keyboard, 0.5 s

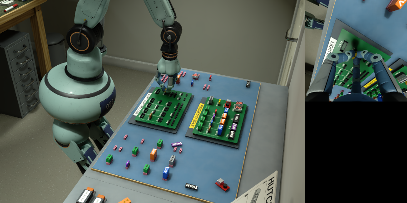R 64 772 1223, -4 100 1, 94 4 -34, 0, tips 0 -10 145, 5 4 145, -5 4 144. Base. Camera 1684, 0 56 83, 100 -1 0

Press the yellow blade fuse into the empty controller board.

> f10 z48 thumb 0 -2 2 index -2 2 -1 middle 2 1 -2
